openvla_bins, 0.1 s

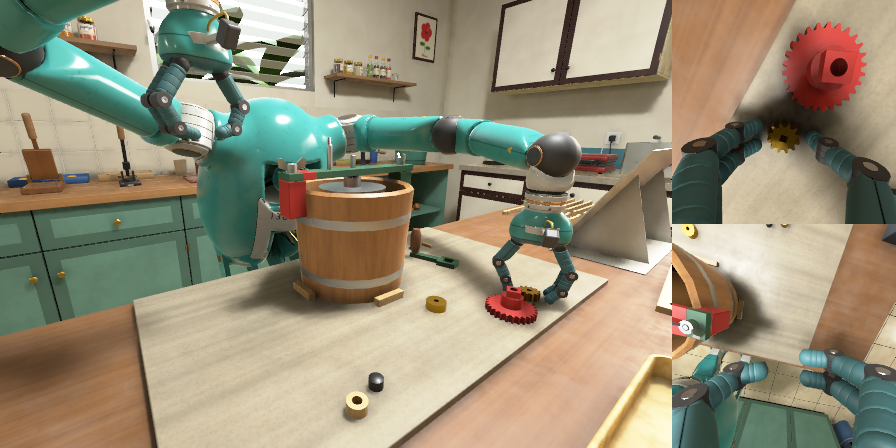R -175 -112 424, -2 96 29, -60 22 -77, 29, tips 0 -24 129, 12 22 131, -12 23 131. L 348 117 566, 0 96 26, -91 -11 40, 47, tips 0 32 145, 12 -31 146, -12 -32 146. Base. Camera 296, 0 -96 -28

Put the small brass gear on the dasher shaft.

128 128 128 128 128 128 59 128 128 128 128 128 128 128 128 128 128 128 128 128 128 128 80 128 127 128 128 129 128 128 128 128 128 128 128
